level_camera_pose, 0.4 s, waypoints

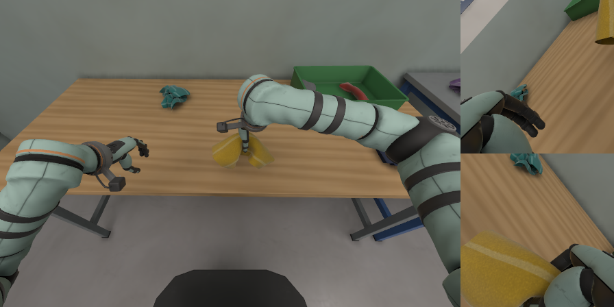R 41 382 330, 2 98 -21, -9 21 97, 1, tips 12 28 105, 18 42 105, 4 43 106. L -239 378 272, 3 99 17, -17 17 -97, 34, tips 13 -16 104, 17 -62 105, 3 -63 105. Base. Head 0 43. Camera 542, 0 78 62, 100 0 0
R510596332502598479491521597001t500500500i500500500m500500500 L440594318503599517483517403034t500500500i500500500m500500500 B500500500 E500500

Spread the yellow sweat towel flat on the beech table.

R504605333501595468494532595000t502515495i498491496m500495498 L440594318503599516484516403033t501500499
